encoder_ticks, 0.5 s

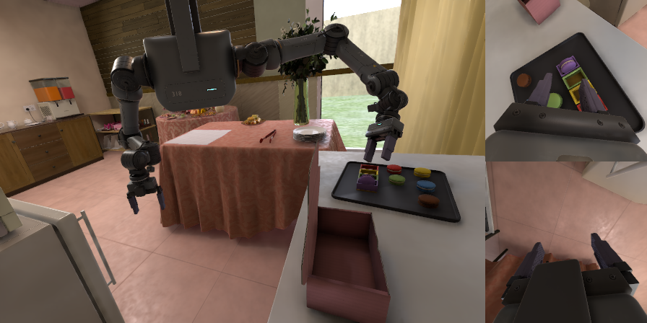R joints -34 23 -24 132 61 -95 -29, 197 -253 728, 0 0 -100, 0 -100 0, 94. L joints 30 102 -69 93 -16 41 -160, 385 557 890, 47 -53 -71, -88 -26 -39, 53. Torso joints 387. Base. Camera 994 71 1184, -93 8 -37, 13 99 -11
1662,2307,1780,3552,2739,971,1723,94,2385,3213,1264,3112,1869,2513,228,53,387,0,0,2048

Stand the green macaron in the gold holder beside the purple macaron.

1663,2310,1778,3554,2738,969,1727,94,2216,3261,1436,3170,1824,2374,87,53,386,0,0,2048
